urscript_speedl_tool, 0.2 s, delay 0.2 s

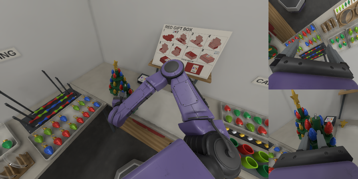R -80 470 411, 1 25 97, 100 1 -2, 27. L -553 287 107, 1 100 0, -96 1 -27, 94. Base. Head -28 46. Camera 711, 0 72 69, 100 0 0

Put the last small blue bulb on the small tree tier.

speedl(in_tool([0.000, 0.000, 0.000, 0.00, 0.00, 0.00]), a=5) # right
rq_move(146) # right
speedl(in_tool([0.000, 0.000, 0.000, 0.00, 0.00, 0.00]), a=5) # left
rq_move(0) # left
set_base([0.000, 0.000, 0.00])
set_head([0.00, 0.00])
